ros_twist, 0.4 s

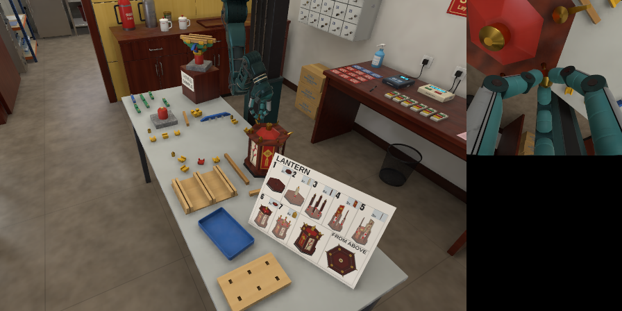R 136 364 248, 0 0 -100, 26 -97 0, 11, tips 0 -11 152, 13 7 152, -13 8 152. Base. Camera 779 1276 896, -38 -68 -62, -88 47 2

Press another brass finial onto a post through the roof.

twist: {linear: {x: -0.003, y: 0.003, z: -0.013}, angular: {x: 0.01, y: -0.01, z: 0.00}}
gripper: {position: 0.000}
thumb: {thumb_x: 0.000, thumb_y: 0.000, thumb_z: 0.000}
index: {index_x: 0.000, index_y: 0.000, index_z: 0.000}
middle: {middle_x: 0.000, middle_y: 0.000, middle_z: 0.000}
cmd_vel: {linear: {x: 0.000, y: 0.000}, angular: {z: 0.000}}
